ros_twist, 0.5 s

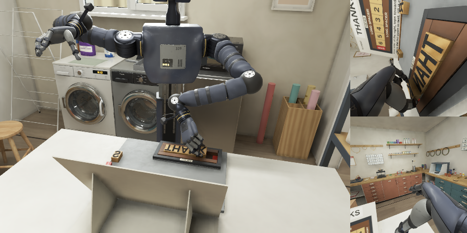R 441 -404 432, 74 21 -64, 51 -80 33, 96, tips 15 -12 123, 21 106 124, 4 106 125, -13 107 122, -28 104 102. L 477 100 56, 13 70 -70, -95 28 11, 29, tips 15 -16 124, 14 -75 125, 6 -45 62, -10 -42 56, -22 -42 51. Base. Camera 1309 -81 627, -89 8 -45, 7 100 3

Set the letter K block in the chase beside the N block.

right_twist: {linear: {x: 0.000, y: 0.000, z: 0.000}, angular: {x: 0.00, y: 0.00, z: 0.00}}
right_gripper: {position: 0.096}
right_thumb: {thumb_x: 0.000, thumb_y: 0.000, thumb_z: 0.000}
right_index: {index_x: 0.000, index_y: 0.000, index_z: 0.000}
right_middle: {middle_x: 0.000, middle_y: 0.000, middle_z: 0.000}
right_ring: {ring_x: 0.000, ring_y: 0.000, ring_z: 0.000}
right_little: {little_x: 0.000, little_y: 0.000, little_z: 0.000}
left_twist: {linear: {x: -0.007, y: -0.001, z: -0.011}, angular: {x: -0.07, y: -0.20, z: 0.01}}
left_gripper: {position: 0.014}
left_thumb: {thumb_x: -0.002, thumb_y: 0.000, thumb_z: 0.000}
left_index: {index_x: 0.000, index_y: 0.000, index_z: 0.000}
left_middle: {middle_x: 0.000, middle_y: 0.000, middle_z: 0.000}
left_ring: {ring_x: 0.000, ring_y: 0.000, ring_z: 0.000}
left_little: {little_x: 0.000, little_y: 0.000, little_z: 0.000}
cmd_vel: {linear: {x: 0.000, y: 0.000}, angular: {z: 0.000}}
